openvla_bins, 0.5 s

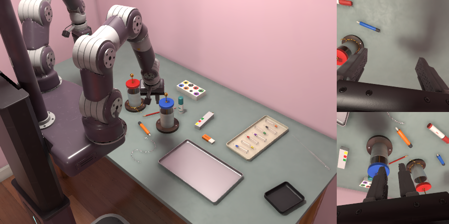R -63 -50 1497, 1 50 87, -100 3 -1, 24. L -392 -286 1691, 4 77 64, -71 -43 56, 94. Base. Camera 1132, -4 -77 -64

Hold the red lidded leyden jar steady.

91 127 212 141 105 103 66 128 128 128 128 128 128 255 128 128 128
